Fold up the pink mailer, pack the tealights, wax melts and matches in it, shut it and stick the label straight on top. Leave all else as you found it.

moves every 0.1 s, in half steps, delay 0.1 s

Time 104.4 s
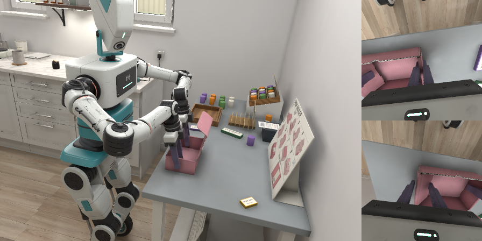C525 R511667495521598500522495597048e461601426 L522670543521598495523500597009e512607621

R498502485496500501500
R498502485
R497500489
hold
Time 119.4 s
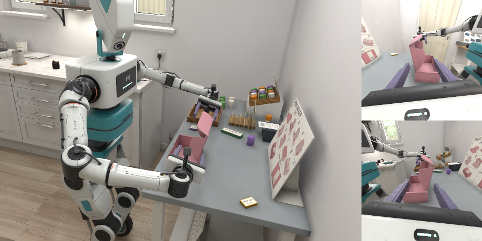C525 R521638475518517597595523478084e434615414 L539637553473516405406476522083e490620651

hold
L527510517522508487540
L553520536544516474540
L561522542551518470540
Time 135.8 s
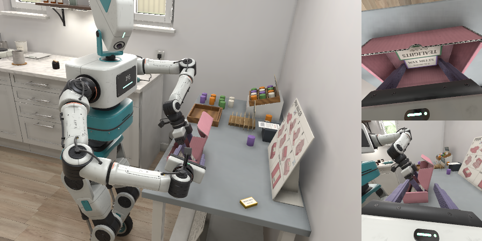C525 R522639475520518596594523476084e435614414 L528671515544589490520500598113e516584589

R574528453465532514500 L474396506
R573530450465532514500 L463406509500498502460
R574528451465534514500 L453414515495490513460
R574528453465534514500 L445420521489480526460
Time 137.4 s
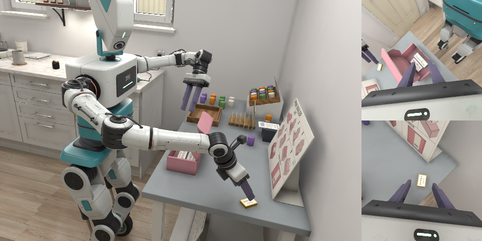C525 R570657444551583524543500410073e461594425 L518621540473581449430519568043e507583639

L555496543480466545500
L558490531480466545500
L563486518478464544500
L568482509478464544500
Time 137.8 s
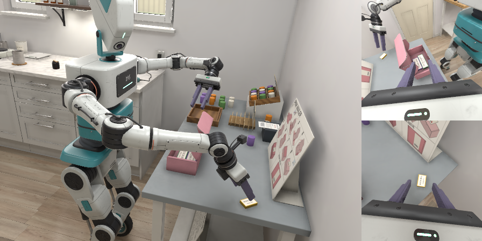C525 R570657444551583524543500410073e461594425 L532619549465557426409498541043e500592649

L570478501478464544500
L567478496481466543500
L542486496487478526500
hold
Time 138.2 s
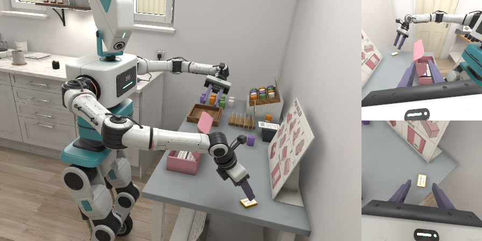C525 R570657444551583524543500410073e461594425 L545615549470536412406475522043e501597647

hold
hold
hold
R513528505
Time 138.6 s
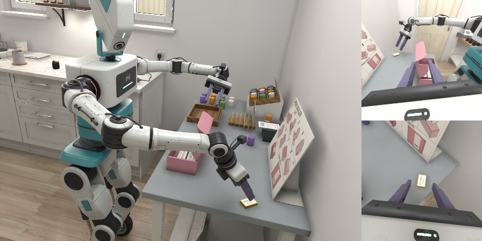C525 R570657444551583524543500410073e461594425 L545615549470536412406475522043e501597647

R528554511 L500500500
R533564517500502500500
R531556514
R524540510
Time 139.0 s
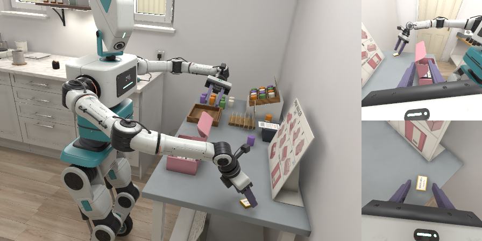C525 R576668447550583524543500410073e466599431 L545615549470536412405476522043e501597647

R515524508
R507512504
R502504500
hold
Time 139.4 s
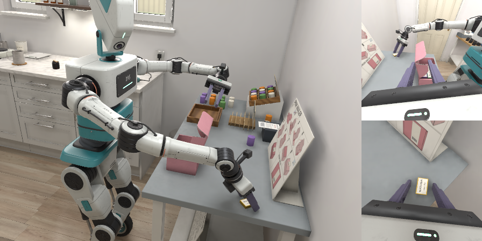C525 R578673448551583524543500410073e470603436 L545615549470536412405476522043e501597647

R500500498500500500460
R500500500500500500460
R500500500500500500460
R500500500500500500460
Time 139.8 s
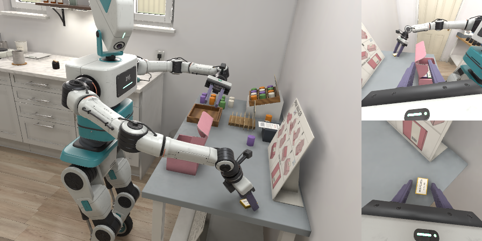C525 R578673448551583524543500410054e470603436 L545615549470536412405476522043e501597647

R500500500500500500460
R500500500500500500490
R500500500500500500490
R500500500500500500490
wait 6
R500498500
hold
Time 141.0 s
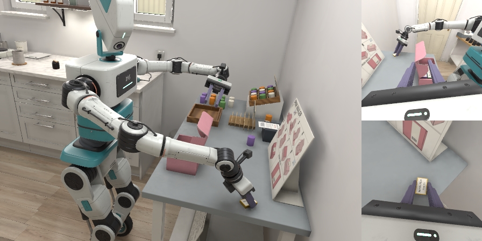C525 R578673448551583524543500410036e470603436 L545615549470536412405476522043e501597647

hold
hold
L504544493500498494460
L508590485499494489460
R502500500 L510608484497494487460e491534504
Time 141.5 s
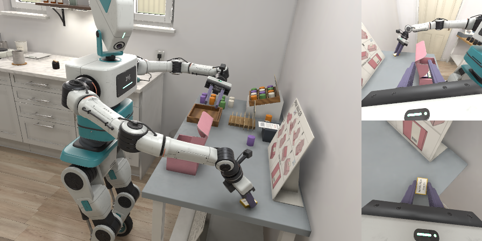C525 R578672448551583524543500410036e470603436 L546619549472537411405478521043e501598648

L510604484498494485461
L508604484498492485500
L509604482498492485500
R500500500 L509602480497494487500
